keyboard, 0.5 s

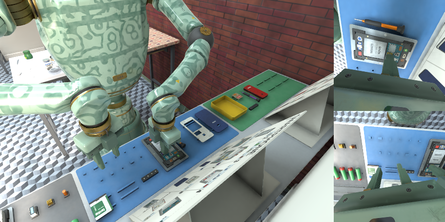R -169 436 314, 0 100 0, 60 1 80, 42. L -13 513 402, 0 100 0, 59 -1 -81, 0. Base. Camera 542, -1 64 76, 100 1 0

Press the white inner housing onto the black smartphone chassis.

L> f5
